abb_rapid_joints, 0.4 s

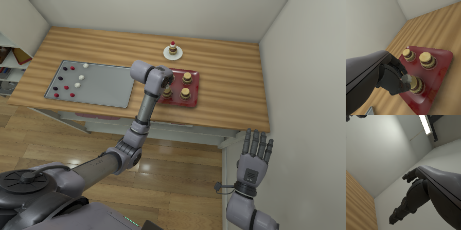R joints -29 20 141 162 12 -162, 416 -173 1003, 90 -3 -43, 42 30 86, 96, tips 15 -12 123, 26 105 124, 5 106 125, -16 106 122, -40 102 103. L joints 19 -2 106 4 -89 -9, 555 244 899, 0 0 -100, -98 17 0, 24, tips 15 -26 125, 22 -65 126, 5 -64 125, -11 -41 60, -27 -39 55. Torso joints 437. Base. Camera 210 26 1524, 32 17 -93, 46 -89 0
T_ROB_R: MoveAbsJ [-29.1,20.0,141.0,162.1,11.9,-162.0], vmax, fine, tool0;
T_ROB_R: g_MoveTo 96.0;
T_ROB_R: Set_thumb [15.0,-12.1,123.1];
T_ROB_R: Set_index [25.9,105.5,124.4];
T_ROB_R: Set_middle [5.0,106.4,125.3];
T_ROB_R: Set_ring [-16.1,106.2,121.7];
T_ROB_R: Set_little [-39.7,102.0,103.2];
T_ROB_L: MoveAbsJ [19.3,-1.8,106.2,4.2,-89.0,-8.7], vmax, fine, tool0;
T_ROB_L: g_MoveTo 23.6;
T_ROB_L: Set_thumb [14.9,-25.9,125.1];
T_ROB_L: Set_index [22.1,-65.2,126.0];
T_ROB_L: Set_middle [5.0,-63.9,125.4];
T_ROB_L: Set_ring [-11.5,-40.8,59.9];
T_ROB_L: Set_little [-27.4,-38.7,55.0];
Set_torso [437.3];
Set_base [0.0,0.0,0.0];

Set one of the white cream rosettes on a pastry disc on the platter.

T_ROB_R: MoveAbsJ [-29.1,20.1,141.0,162.1,11.9,-161.9], vmax, fine, tool0;
T_ROB_R: Set_index [25.9,105.4,124.4];
T_ROB_R: Set_middle [5.0,106.3,125.3];
T_ROB_R: Set_ring [-16.1,106.2,121.8];
T_ROB_L: MoveAbsJ [18.0,-1.1,104.1,5.2,-85.3,-8.6], vmax, fine, tool0;
T_ROB_L: g_MoveTo 8.8;
T_ROB_L: Set_thumb [15.4,-32.8,123.1];
T_ROB_L: Set_index [22.1,-61.0,125.0];
T_ROB_L: Set_middle [5.0,-61.7,124.6];
T_ROB_L: Set_ring [-11.5,-40.8,59.8];
T_ROB_L: Set_little [-27.1,-38.8,54.9];
Set_base [0.0,0.1,0.0];
